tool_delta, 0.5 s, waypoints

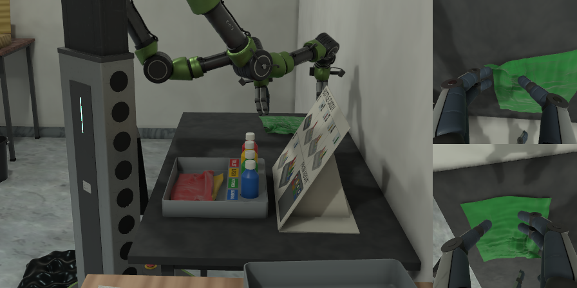R 394 556 2170, 0 100 0, -7 0 -100, 44, tips 0 -31 145, 12 30 147, -12 30 147. L 181 573 2121, 13 98 -16, 29 12 95, 44, tips 0 31 145, 12 -30 147, -12 -30 147. Base. Camera 654, 0 32 95, 100 0 0

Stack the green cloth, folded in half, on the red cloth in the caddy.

R500500500500500500499t500500500i500500500m500500500 L495564475485519475501t500500500i500500500m500500500 B500500500
